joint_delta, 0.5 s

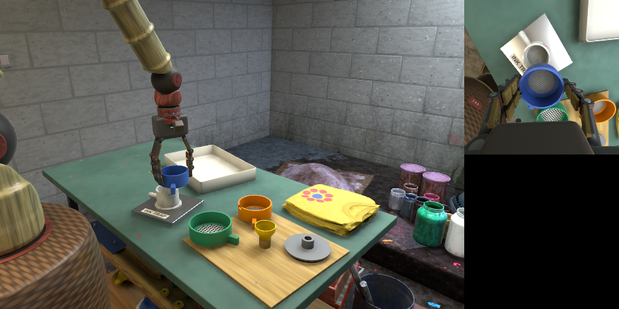R joints 3 7 33 105 -1 34 -62, 506 -25 134, 0 -1 -100, 86 -51 0, 82. Torso joints 255. Camera -223 -665 539, 81 48 -34, 51 -86 -1

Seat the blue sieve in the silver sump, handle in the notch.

R448526502476512494389495
